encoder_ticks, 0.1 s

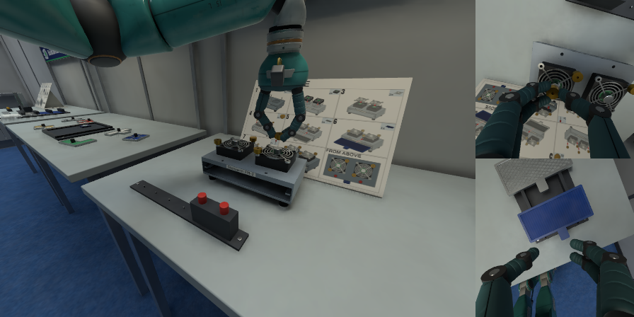R joints 64 101 -45 137 -93 80 -11, 367 -337 194, 25 -9 -96, -36 -93 -1, 47, tips 0 -33 145, 12 31 146, -12 31 146. L joints 79 48 -51 94 -105 99 158, 527 154 154, 12 -1 -99, -17 98 -3, 9, tips 0 13 145, 12 -14 147, -12 -13 146. Torso joints 468. Base. Head 32 25. Camera 186 49 250, 77 48 -42, 53 -85 0
2779,3193,1533,3602,994,2964,1921,47,0,-33,145,12,31,146,-12,31,146,2949,2598,1473,3122,853,3177,3841,9,0,13,145,12,-14,147,-12,-13,146,468,0,0,2048,2410,2332

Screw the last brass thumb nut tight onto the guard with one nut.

2779,3194,1533,3602,995,2962,1921,48,0,-33,145,12,32,146,-12,32,146,3004,2498,1457,2915,855,3197,3908,0,0,3,141,12,-5,143,-12,-6,144,468,0,0,2048,2409,2332
